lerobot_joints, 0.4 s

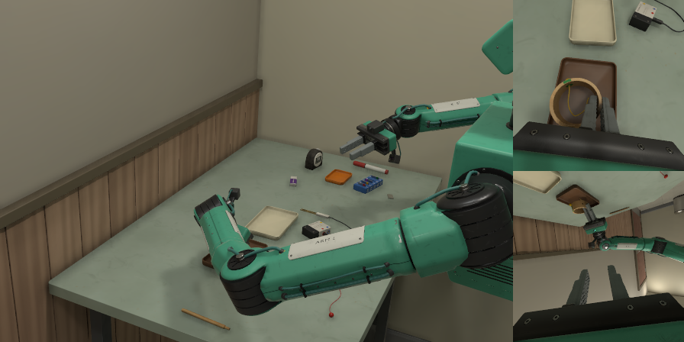R joints 38 87 -51 124 -28 26 99, 502 -274 280, 45 85 -29, -89 45 -5, 31. L joints 62 20 -76 68 -84 57 -57, 677 -24 42, -1 -64 -77, -100 4 -3, 8. Torso joints 687. Camera -55 1201 891, 45 -80 -40, -86 -51 5
{"right_j1.pos": 37.5, "right_j2.pos": 87.4, "right_j3.pos": -50.6, "right_j4.pos": 123.9, "right_j5.pos": -27.8, "right_j6.pos": 25.9, "right_j7.pos": 99.5, "right_grip.pos": 28, "left_j1.pos": 62.3, "left_j2.pos": 19.7, "left_j3.pos": -76.5, "left_j4.pos": 68.4, "left_j5.pos": -83.6, "left_j6.pos": 56.9, "left_j7.pos": -57.4, "left_grip.pos": 7, "t1.pos": 687.1}

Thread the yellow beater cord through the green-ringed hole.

{"right_j1.pos": 37.5, "right_j2.pos": 87.5, "right_j3.pos": -50.6, "right_j4.pos": 123.9, "right_j5.pos": -27.7, "right_j6.pos": 25.8, "right_j7.pos": 99.4, "right_grip.pos": 28, "left_j1.pos": 63.5, "left_j2.pos": 17.5, "left_j3.pos": -78.1, "left_j4.pos": 65.2, "left_j5.pos": -84.4, "left_j6.pos": 59.3, "left_j7.pos": -55.8, "left_grip.pos": 0, "t1.pos": 687.2}
